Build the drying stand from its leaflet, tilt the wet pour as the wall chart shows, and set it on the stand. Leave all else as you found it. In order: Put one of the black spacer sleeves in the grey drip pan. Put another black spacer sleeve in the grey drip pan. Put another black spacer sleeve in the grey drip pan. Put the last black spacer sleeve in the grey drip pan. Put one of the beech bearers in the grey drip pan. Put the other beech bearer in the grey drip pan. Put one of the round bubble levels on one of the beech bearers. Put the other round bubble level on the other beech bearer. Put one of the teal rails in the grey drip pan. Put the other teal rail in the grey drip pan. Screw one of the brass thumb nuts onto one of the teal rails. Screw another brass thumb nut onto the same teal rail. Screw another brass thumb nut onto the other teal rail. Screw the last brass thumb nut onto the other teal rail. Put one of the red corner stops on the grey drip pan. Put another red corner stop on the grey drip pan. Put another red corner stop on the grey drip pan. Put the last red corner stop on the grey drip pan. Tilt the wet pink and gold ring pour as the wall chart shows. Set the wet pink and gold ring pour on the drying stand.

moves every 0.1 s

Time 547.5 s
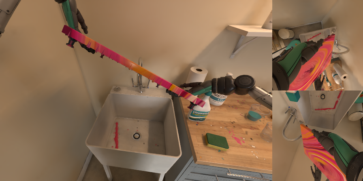C538 R551568364425474561464593496015t569588587i530614618m506621625r481614619l457597603e624562255 L464523376574553542558418502016t569413587i530386618m506378625r481385619l458403603e414529298 E500538

hold
Rl500498501 Lm500503501l499500500
hold
Rm499498501
Ll500500501
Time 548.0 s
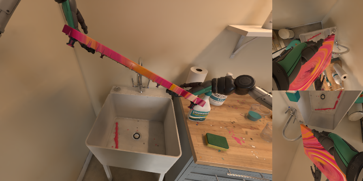C538 R551568364425474561464593496015t569588587i530614618m505621625r481614619l458597603e624562255 L464523376574553542558418502016t569413587i530386618m506378625r481385619l457402603e414529298 E500538

hold
Rm500499501l500499500
hold
hold
Ll501501500
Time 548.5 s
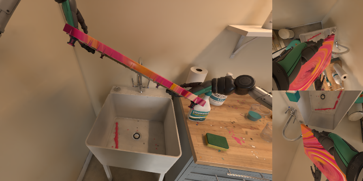C538 R551568364425474561464593496016t569588587i530614618m505623625r481614619l458597603e624562255 L464523376574553542558418502016t569413587i530386618m505378625r481385619l457402603e414529298 E500538

hold
hold
Rm500497500
hold
Ll500501499
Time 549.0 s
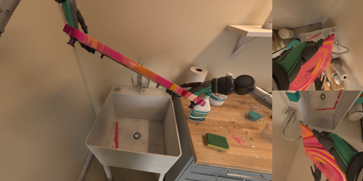C538 R551568364425474561464593496015t569588587i530614618m505622624r481614619l458597603e624562255 L464523376574553542558418502016t569413587i530386618m506378625r481385619l458403603e414529298 E500538

Rm501498501l499499501
Ll499500500
hold
hold
Rm500498501
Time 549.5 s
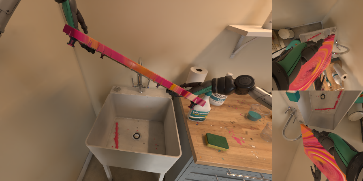C538 R551568364425474561464593496015t569588587i530614618m506622625r481614619l457598603e624562255 L464523376574553542558418502016t569413587i530386618m505378625r481385619l457403603e414529298 E500538

hold
hold
hold
hold
hold
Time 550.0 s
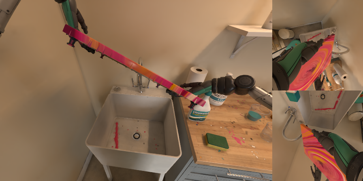C538 R551568364425474561464593496015t569588587i530614618m506622625r481614619l457598603e624562255 L464523376574553542558418502016t569413587i530386618m506378625r481385619l457403603e414529298 E500538

Rm500499501
hold
Rl500498500
Ll501500500
Rm500498501
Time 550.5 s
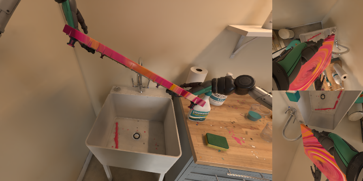C538 R551568364425474561464593496015t569588587i530614618m506622625r481614619l458597603e624562255 L464523376574553542558418502016t569413587i530386618m506378625r481385619l458403603e414529298 E500538

hold
hold
Rl499499501
hold
hold
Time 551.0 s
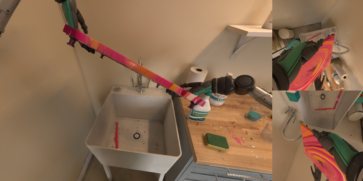C538 R551568364425474561464593496015t569588587i530614618m506622625r481614619l458598603e624562255 L464523376574553542558418502016t569413587i530386618m506378625r481385619l458403603e414529298 E500538

Ll499500500
Lm500504502
hold
Ll500501501
Rm500498500l499498501
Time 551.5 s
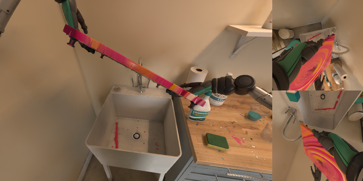C538 R551568364425474561464593496015t569588587i530614618m506622625r481614619l458598603e624562255 L464523376574553542558418502016t569413587i530386618m505378625r481385619l457403603e414529298 E500538

hold
hold
Ll500500499
Rl500498500
Lm501503501
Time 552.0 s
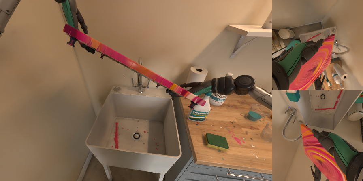C538 R551568364425474561464593496015t569588587i530614618m506621625r481614619l457597603e624562255 L464523376574553542558418502016t569413587i530386618m505378625r481385619l457403603e414529298 E500538

hold
hold
Lm500503501
hold
Rm499499501
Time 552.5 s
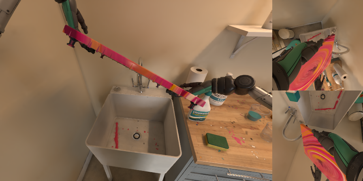C538 R551568364425474561464593496015t569588587i530614618m506622625r481614619l457597603e624562255 L464523376574553542558418502016t569413587i530386618m506378625r481385619l457403602e414529298 E500538

Lm500503501
Ri499500500l500499501
Rm500498501
hold
hold
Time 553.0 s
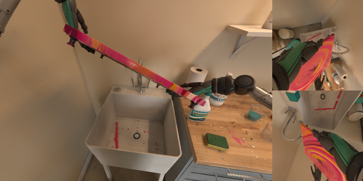C538 R551568364425474561464593496015t569588587i530614618m505622625r481614619l458597603e624562255 L464523376574553542558418502016t569413587i530386618m505378625r481385619l457403602e414529298 E500538

Rl500499500 Lm501504501
hold
hold
hold
Rm501499501
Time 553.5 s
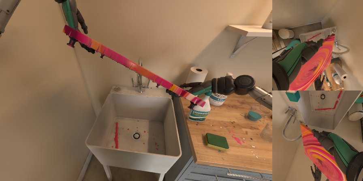C538 R551568364426474561464593496015t569588587i530614618m505622625r481614619l458597603e624562255 L464523376574553542558418502016t569413587i530386618m506378625r481385619l457403602e414529298 E500538

hold
hold
hold
Rm500498500
Ri500499500
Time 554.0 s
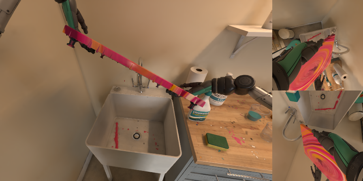C538 R551568364426474561464593496015t569588587i530614618m506622625r481614619l458598603e624562255 L464523376574553542558418502016t569413587i530386618m506378625r481385619l457403602e414529298 E500538

hold
Rl499498501
Ll500500501
Ri500501500 Lm500502502
hold
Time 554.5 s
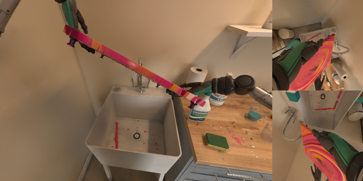C538 R551568364425474561464593496015t569588587i530615618m506622625r481614619l457597603e624562255 L464523376574553542558418502016t569413587i530386618m506378625r481385619l457402603e414529298 E500538

hold
Ri500499500
Rm499498501 Ll501500500
Lm501504501
Rl500499501
